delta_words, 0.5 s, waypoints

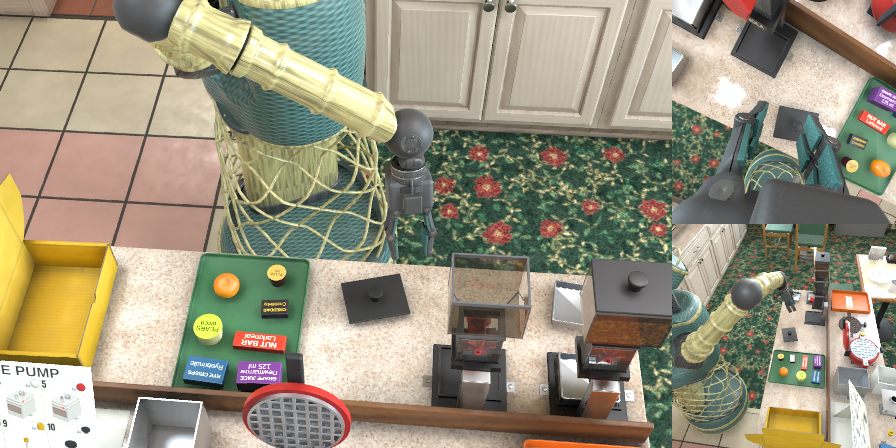R 98 1336 943, 3 93 -35, -99 -1 -10, 51. Camera 1555, -2 80 60, 100 3 0

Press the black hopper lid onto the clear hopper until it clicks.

R left 65 down 143 away 24 ccw 4 open 3
